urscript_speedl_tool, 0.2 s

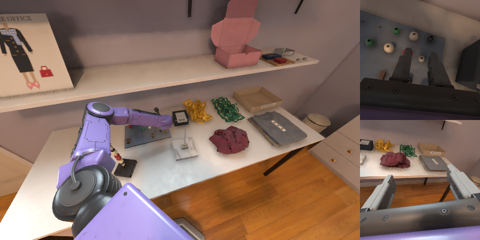R 530 385 -117, 3 12 99, 92 -38 2, 94. L -156 648 634, -33 66 67, 90 0 44, 32. Head 34 45. Camera 1544, 0 71 71, 100 0 0

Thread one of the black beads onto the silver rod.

speedl(in_tool([0.000, 0.000, 0.000, 0.00, 0.00, 0.00]), a=5) # right
rq_move(0) # right
speedl(in_tool([0.097, 0.072, 0.179, 0.10, -0.02, -0.10]), a=5) # left
rq_move(167) # left
set_head([0.00, 0.00])
